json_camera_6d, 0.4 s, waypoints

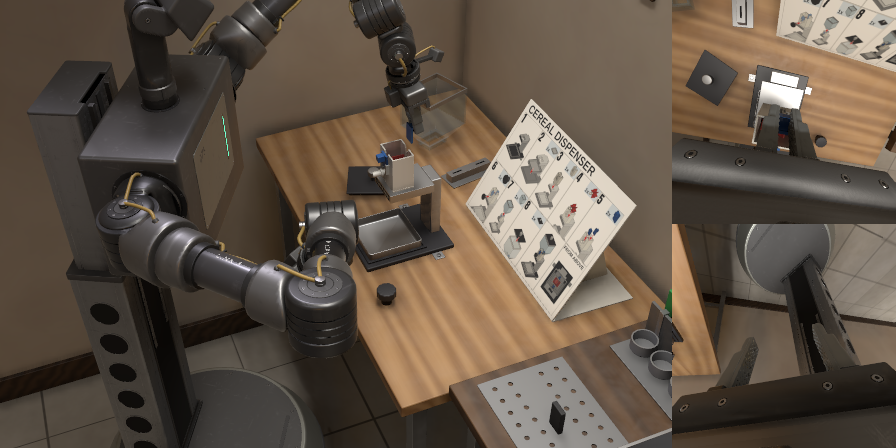R -85 129 1668, -37 45 81, -64 51 -57, 68. L 171 -211 1874, 25 70 68, 34 59 -73, 13. Base. Camera 1342, -5 -77 -64
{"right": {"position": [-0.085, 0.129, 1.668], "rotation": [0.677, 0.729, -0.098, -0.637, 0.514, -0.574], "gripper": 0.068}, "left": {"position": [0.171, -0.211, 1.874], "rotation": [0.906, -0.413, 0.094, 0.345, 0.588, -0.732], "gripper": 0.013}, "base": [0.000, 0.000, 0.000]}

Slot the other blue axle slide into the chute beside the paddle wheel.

{"right": {"position": [-0.085, 0.130, 1.668], "rotation": [0.677, 0.729, -0.098, -0.637, 0.515, -0.574], "gripper": 0.068}, "left": {"position": [0.172, -0.201, 1.882], "rotation": [0.910, -0.403, 0.094, 0.335, 0.583, -0.740], "gripper": 0.000}, "base": [0.000, 0.000, 0.000]}
